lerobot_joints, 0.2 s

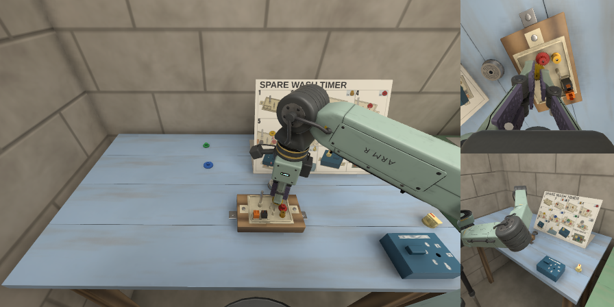R joints 66 105 -68 129 -65 97 -21, 563 16 74, 0 0 -100, -100 2 0, 7. Torso joints 560. Base. Camera 235 29 478, 71 26 -65, 35 -94 0
{"j1.pos": 65.6, "j2.pos": 104.6, "j3.pos": -68.2, "j4.pos": 128.8, "j5.pos": -64.8, "j6.pos": 97.0, "j7.pos": -21.2, "grip.pos": 6, "t1.pos": 559.5, "forward.pos": 0.0, "left.pos": 0.0, "turn_left.pos": 0.0}

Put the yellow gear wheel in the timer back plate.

{"j1.pos": 65.6, "j2.pos": 104.2, "j3.pos": -68.9, "j4.pos": 129.2, "j5.pos": -65.5, "j6.pos": 96.6, "j7.pos": -21.1, "grip.pos": 4, "t1.pos": 559.5, "forward.pos": -0.1, "left.pos": -0.1, "turn_left.pos": 0.0}
